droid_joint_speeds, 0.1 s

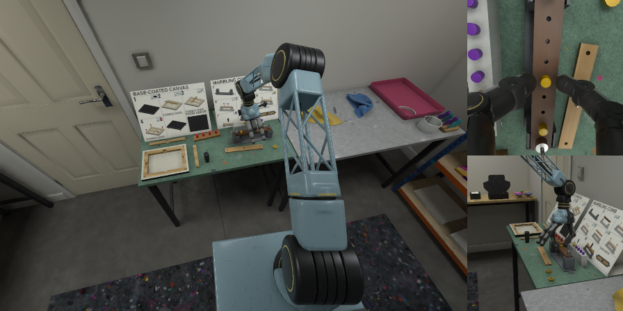R joints 8 62 15 74 -30 54 -166, 850 -39 93, -8 -18 -98, -99 -9 10, 21, tips 0 -22 175, 30 114 165, 0 22 178, -30 114 165. Torso joints 608. Camera 14 193 955, 60 -8 -80, -14 -99 0

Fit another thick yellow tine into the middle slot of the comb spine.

[0.00, -0.01, 0.01, 0.00, 0.00, 0.02, 0.00, 0.85, 0.000, 0.010, 0.000, 0.000, 0.013, -0.009, 0.000, -0.020, -0.001, 0.000, 0.017, -0.015, 0.001]
